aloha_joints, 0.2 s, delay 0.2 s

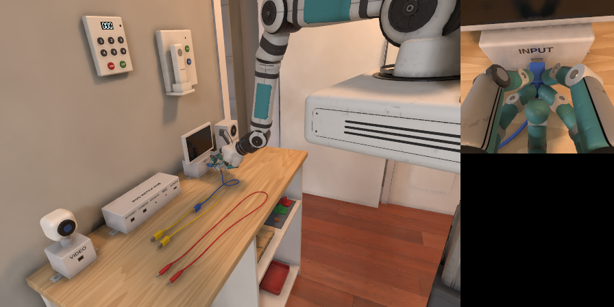R joints 15 78 88 -39 -43 160, 725 -65 38, 77 24 -59, -33 -64 -69, 18, tips 0 -21 148, 21 -6 146, 6 6 145, 13 -17 94, -7 -4 144. Torso joints 868. Base. Camera -38 570 512, 67 -63 -39, -71 -70 -9
[0.260, 1.360, 1.543, -0.686, -0.747, 2.788, 0.11, 0.000, -0.021, 0.148, 0.021, -0.006, 0.146, 0.006, 0.006, 0.145, 0.013, -0.017, 0.094, -0.007, -0.004, 0.144, 0.868, 0.000, 0.000, 0.000]

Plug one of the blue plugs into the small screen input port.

[0.252, 1.360, 1.521, -0.692, -0.733, 2.805, 0.11, 0.000, -0.021, 0.146, 0.019, -0.006, 0.146, -0.005, -0.006, 0.134, 0.013, -0.017, 0.093, 0.007, 0.003, 0.134, 0.868, 0.000, 0.000, 0.001]
